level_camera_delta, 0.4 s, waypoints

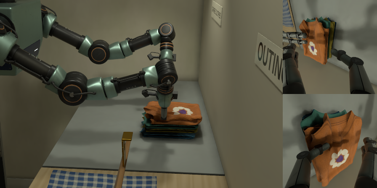R 96 538 1327, 3 85 53, 5 -53 85, 82, tips 0 -9 141, 12 89 139, -12 90 139. L 113 476 1526, -3 85 -52, 4 52 85, 84, tips 0 11 142, 12 -90 138, -12 -90 139. Base. Camera 628, 1 33 95, 100 -2 0

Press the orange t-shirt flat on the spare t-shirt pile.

R501497500500500500502t500498501i500499500m500499500 L500500500500500500499t500500500i500500500m500501499 B500500500
